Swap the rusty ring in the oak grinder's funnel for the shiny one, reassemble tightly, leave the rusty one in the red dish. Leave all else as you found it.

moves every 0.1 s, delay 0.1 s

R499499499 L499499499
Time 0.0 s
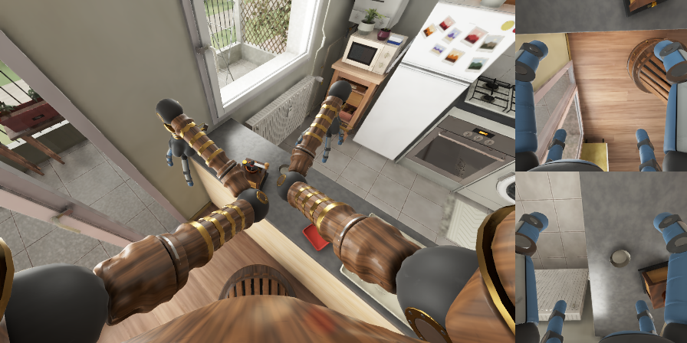C555 R578669414500600500400500495195t500390679i609500679m500609679r391500679e529635329 L426665378500600500600500505195t500610679i610500679m500390679r390500679e495633310

hold
R499498500
R498497501501500500500
R498497502502500500500e503500501
R497497504503500501500e506501501
R496496506503500501500e506501502
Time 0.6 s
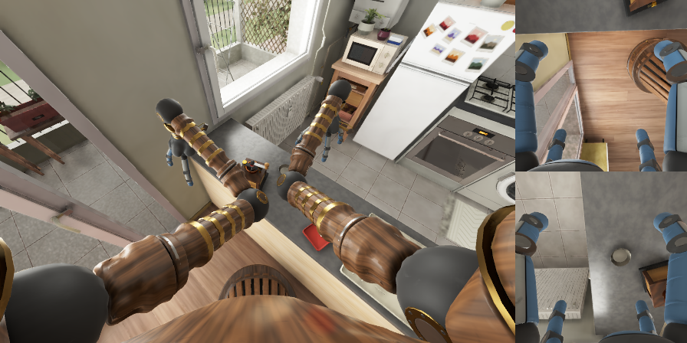C555 R578668415500600501400500495195t500390679i609500679m500609679r391500679e530635329 L426665379500600500600500505195t500610679i610500679m500390679r390500679e495633310

R494494508504499501500e506500502
R493494508505499502500e507501501
R492493509505499502500e507501501
R490493510505499502500e508502501 L500500498
R488492512506499503500e509502501
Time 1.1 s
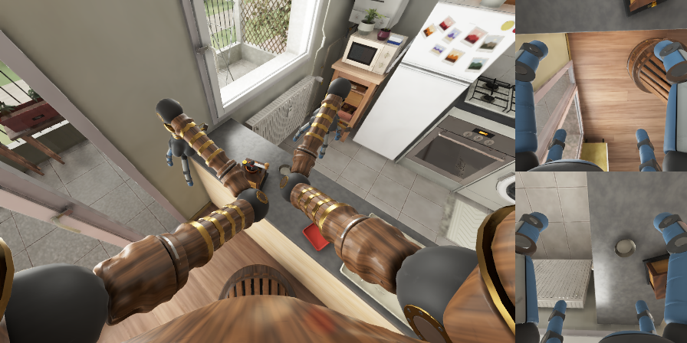C555 R575666420497600508400498494195t500390679i609500679m500609679r391500679e533637329 L426665379500600500600500505195t500610679i610500679m500390679r390500679e495633310

R487492512506499503500e510503500
R485492511506498504500e511504500
R483492511506498504500e512504499
R481492511506498504500e513505499
R481492509506499504500e513505498
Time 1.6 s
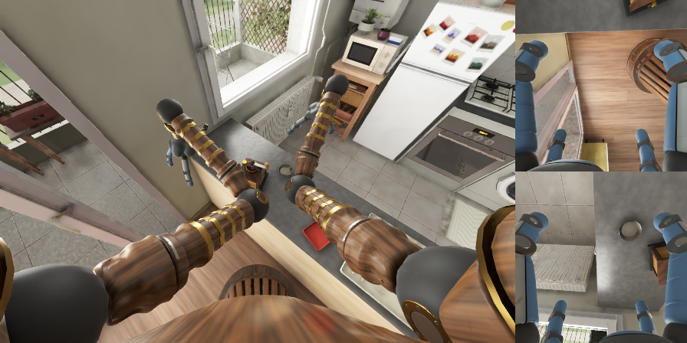C555 R567662428492598518401493490195t500390679i609500679m500609679r391500679e538639328 L426665378500600500600500505195t500610679i610500679m500390679r390500679e495633310

R481494507505499504500e514505498
R482495506504499503500e515505498
R483498504503500503500e516506497
R485500501503501502500e516506496
R487503500e516506495
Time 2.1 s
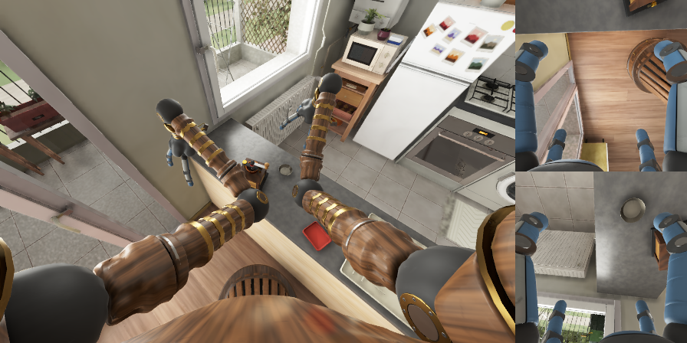C555 R556659433486596526401489488195t500390679i609500679m500609679r391500679e546643326 L426665378500600500600500505195t500610679i610500679m500390679r390500679e495633310

R488505499501502500500e517506496
R489508497501503500500e517507495
R489510495500503500500e516507494
R488513493500503500500e516506493
R487514493500503500500e517506493
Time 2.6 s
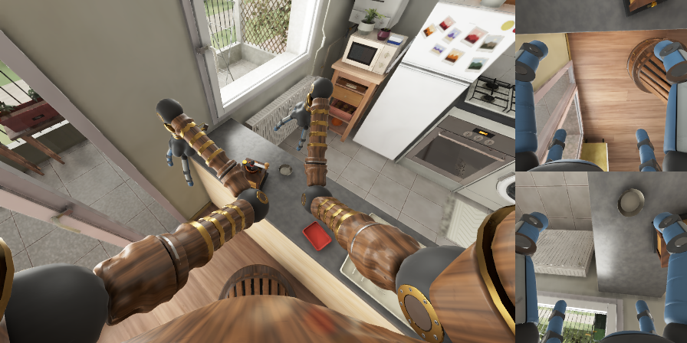C555 R549664432488595528401490493195t500390679i609500679m500609679r391500679e556649321 L426665378500600500600500505195t500610679i610500679m500390679r390500679e495633310

R487514493500504501500e518506493
R489511494501506503500e519505493
R491505497503507505500e520504494
R494498501504509507500e522502496
R498491504505510509500e523500498
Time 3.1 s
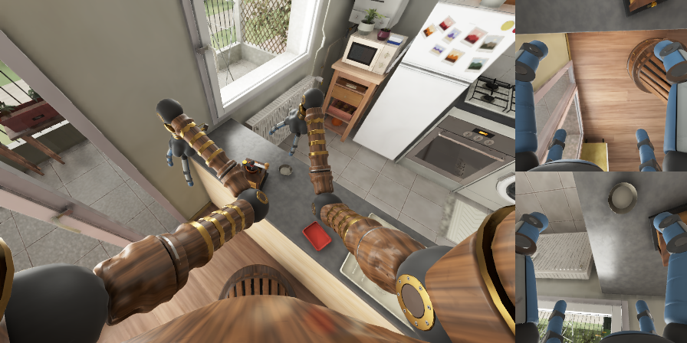C555 R544670430488594531401486502195t500390679i609500679m500609679r391500679e564652316 L426665379500600500600500505195t500610679i610500679m500390679r390500679e495633310

R501484507506511511500e523499498
R503480508507511512500e523498498
R504477509507511512500e524497498
R504475507507511513500e525496498
R503474505506510514500e525496497
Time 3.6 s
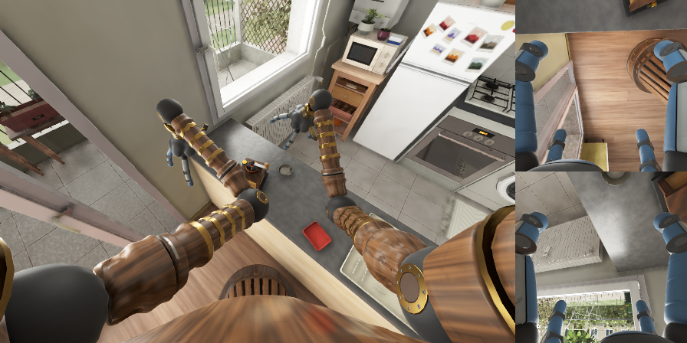C555 R544662435478587544408466521195t500390679i609500679m500609679r391500679e577652314 L426665379500600500600500505195t500610679i610500679m500390679r390500679e495633310

R502474503505508513500e525495498
R500475500504506512500e525494498
R497476497503504511500e526493499
R493478493502501508500e528489501
R489482488500497504500e529486503
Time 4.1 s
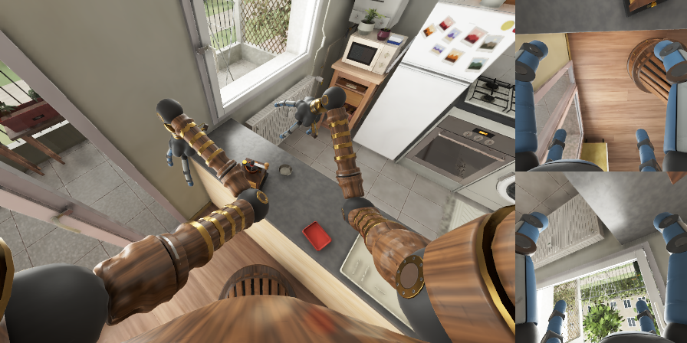C555 R544648437467576555422444530195t500390679i609500679m500609679r391500679e590650312 L426665379500600500600500505195t500610679i610500679m500390679r390500679e495633310

R488487484498494500500e529482506
R488495480497491495500e529479508
R490502477495488492500e528477509
R493507476494488490500e526476510
R497510475494488489500e525476509
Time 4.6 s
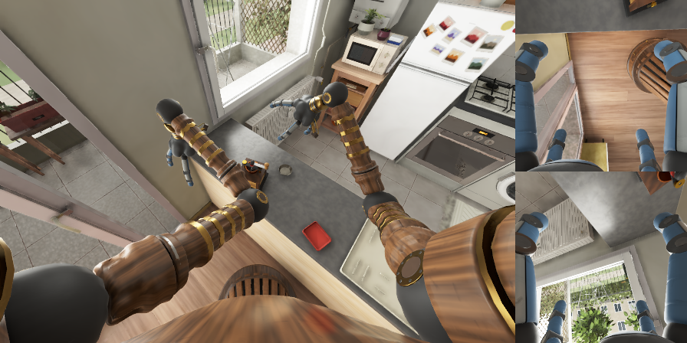C555 R539644428463579548418448523195t500390679i609500679m500609679r391500679e606641314 L426665379500600500600500505195t500610679i610500679m500390679r390500679e495633310

R501512474493488489500e524476508
R506514473492489489500e522476507
R509515474492490489500e521477506
R511516474492491490500e519478505
R513516474492492490500e518479504
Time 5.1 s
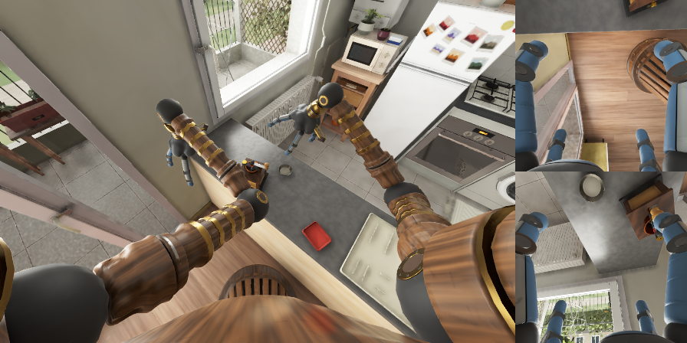C555 R542653412474592530405470509195t500390679i609500679m500609679r391500679e621627316 L426665379500600500600500505195t500610679i610500679m500390679r390500679e495633310

R515515475492493490500e516479503
R516514476492494491500e514481503
R517513477492495492500e513482502
R516513478492495492500e512484502
R516511479493496493500e510485502
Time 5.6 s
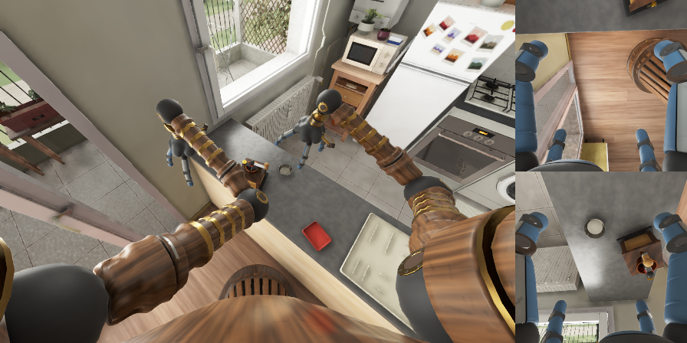C555 R550661400486598516401485502195t500390679i609500679m500609679r391500679e629620316 L426665379500600500600500505195t500610679i610500679m500390679r390500679e495633310

R515509481494497494500e509487501
R513508483494497495500e507488501
R512507485495497495500e505490502
R510505487496498496500e504492502
R508503490496499497500e503493502
